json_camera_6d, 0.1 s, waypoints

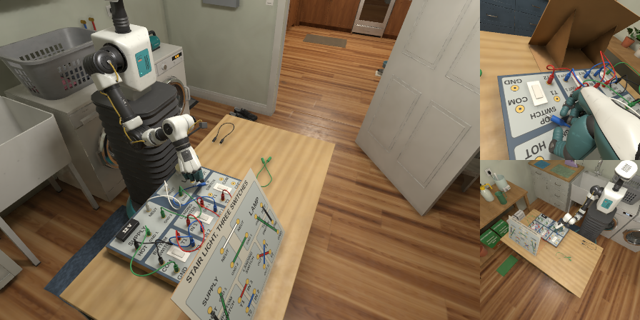R -155 68 1045, 20 67 72, 33 64 -69, 10, tips 17 29 106, 18 65 107, 6 44 74, -10 40 66, -21 39 60. Base. Camera 830, 3 -74 -67
{"arm": {"position": [-0.155, 0.068, 1.045], "rotation": [0.922, -0.376, 0.095, 0.333, 0.641, -0.691], "gripper": 0.010, "thumb": [0.017, 0.029, 0.106], "index": [0.018, 0.065, 0.107], "middle": [0.006, 0.044, 0.074], "ring": [-0.010, 0.040, 0.066], "little": [-0.021, 0.039, 0.060]}, "base": [0.000, 0.000, 0.000]}

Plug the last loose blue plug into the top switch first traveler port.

{"arm": {"position": [-0.155, 0.093, 1.047], "rotation": [0.920, -0.379, 0.100, 0.339, 0.642, -0.688], "gripper": 0.011, "thumb": [0.017, 0.028, 0.106], "index": [0.018, 0.065, 0.107], "middle": [0.006, 0.043, 0.074], "ring": [-0.010, 0.040, 0.067], "little": [-0.021, 0.039, 0.060]}, "base": [0.000, 0.000, 0.000]}
